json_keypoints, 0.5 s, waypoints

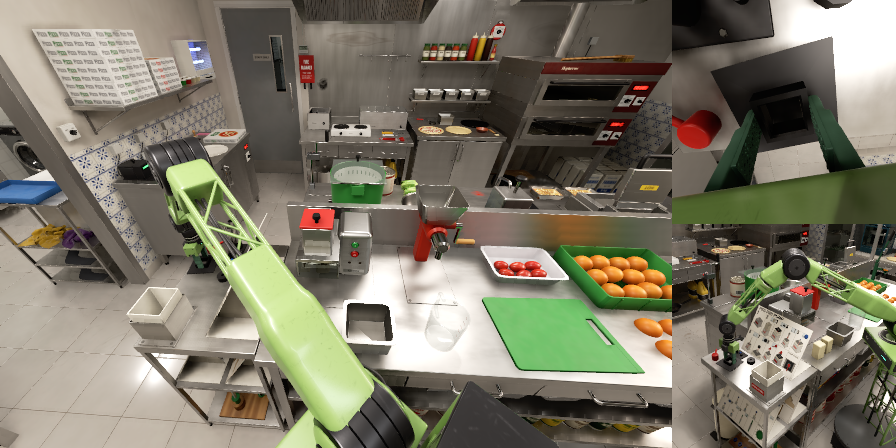R 1005 -48 36, -1 0 -100, -74 67 1, 51. Camera 0 131 871, 55 -58 -60, -73 -69 0
{"arm": {"points": [1005.9, -48.4, 156.3, 1031.3, -71.9, 36.0, 978.8, -24.2, 36.5]}}

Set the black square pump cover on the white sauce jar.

{"arm": {"points": [963.9, -0.7, 293.6, 986.3, -21.6, 173.5, 940.4, 20.9, 173.8]}}
